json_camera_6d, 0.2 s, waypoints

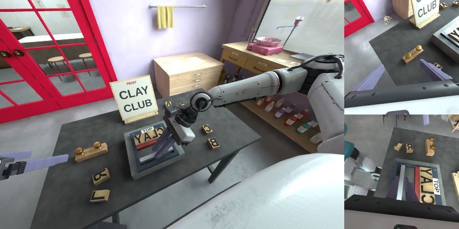R -60 146 450, -56 74 37, -41 -64 65, 20. L -435 144 390, 5 19 98, 100 7 -6, 128. Base. Camera 498, 0 -72 -70
{"right": {"position": [-0.060, 0.146, 0.450], "rotation": [-0.717, -0.213, -0.664, -0.414, -0.637, 0.651], "gripper": 0.020}, "left": {"position": [-0.435, 0.144, 0.390], "rotation": [0.077, -0.980, 0.182, 0.996, 0.066, -0.065], "gripper": 0.128}, "base": [0.000, 0.000, 0.000]}

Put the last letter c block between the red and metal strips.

{"right": {"position": [-0.061, 0.138, 0.446], "rotation": [-0.717, -0.213, -0.664, -0.414, -0.636, 0.651], "gripper": 0.020}, "left": {"position": [-0.435, 0.144, 0.390], "rotation": [0.077, -0.980, 0.182, 0.996, 0.066, -0.064], "gripper": 0.128}, "base": [0.000, 0.000, 0.000]}
